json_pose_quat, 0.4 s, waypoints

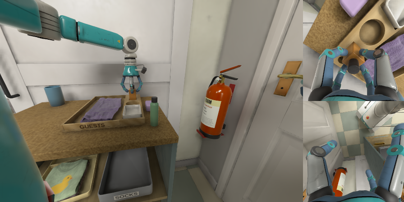R 434 -71 170, 0 -1 -100, 0 100 -1, 98, tips 0 -56 123, 96 0 108, 0 56 123, -96 0 108. L 464 504 76, 0 0 -100, -62 -79 0, 38, tips 0 27 122, 26 0 122, 0 -25 122, -25 0 121. Base. Head 43 20. Camera 145 64 208, 69 64 -34, 68 -73 0
{"right": {"position": [0.434, -0.071, 0.170], "rotation": [0.002, 0.002, -1.000, 0.006], "gripper": 0.098, "thumb": [0.000, -0.056, 0.123], "index": [0.096, 0.000, 0.108], "middle": [0.000, 0.056, 0.123], "ring": [-0.096, 0.000, 0.108]}, "left": {"position": [0.464, 0.504, 0.076], "rotation": [0.000, 0.945, -0.327, 0.000], "gripper": 0.038, "thumb": [0.000, 0.027, 0.122], "index": [0.026, 0.000, 0.122], "middle": [0.000, -0.025, 0.122], "ring": [-0.025, 0.000, 0.121]}, "base": [0.000, 0.000, 0.000], "head": [0.752, 0.349]}

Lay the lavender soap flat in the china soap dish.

{"right": {"position": [0.433, -0.071, 0.170], "gripper": 0.099, "index": [0.097, 0.000, 0.108], "ring": [-0.097, 0.000, 0.108]}, "left": {"position": [0.463, 0.504, 0.076], "gripper": 0.053, "thumb": [0.000, 0.034, 0.123], "index": [0.033, 0.000, 0.123], "middle": [0.000, -0.034, 0.123], "ring": [-0.033, 0.000, 0.123]}}
